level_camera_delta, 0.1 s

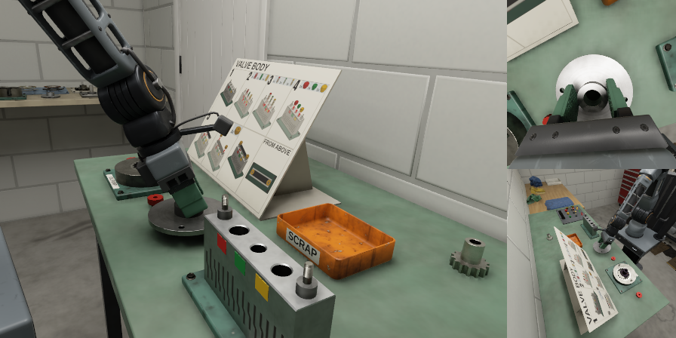R -91 242 538, 42 90 11, 25 0 -97, 46. Camera 297, 1 33 95, 100 -4 0

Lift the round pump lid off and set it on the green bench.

R499519500500500500488
